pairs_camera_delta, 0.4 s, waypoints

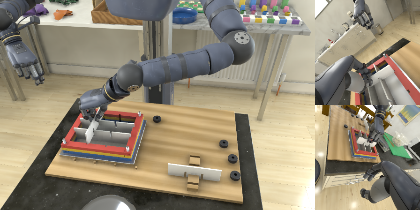R -435 -93 916, 2 78 62, 68 44 -58, 28, tips 14 25 124, 24 68 126, 7 68 125, -10 40 66, -22 39 59. L -199 39 812, -15 74 65, 97 23 -4, 0, tips 15 -40 124, 23 -54 125, 6 -54 125, -10 -43 57, -21 -39 53. Base. Camera 635, -2 -78 -62

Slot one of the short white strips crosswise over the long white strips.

R: position x=+0 y=+0 z=+0 grip=+1 thumb thumb_x=+0 thumb_y=-1 thumb_z=+0 index index_x=+0 index_y=+0 index_z=+0 middle middle_x=+0 middle_y=+0 middle_z=+0 ring ring_x=+0 ring_y=+0 ring_z=+0 little little_x=+0 little_y=+0 little_z=+0 | L: position x=-3 y=+6 z=+5 rotation rx=-0.5 ry=+1.7 rz=-2.1 grip=+1 thumb thumb_x=+2 thumb_y=-20 thumb_z=-8 index index_x=-2 index_y=+11 index_z=-5 middle middle_x=-1 middle_y=+10 middle_z=-5 ring ring_x=+0 ring_y=+0 ring_z=-1 little little_x=+1 little_y=+0 little_z=+0 | base forward=+0 left=+0 turn_left=+0.0
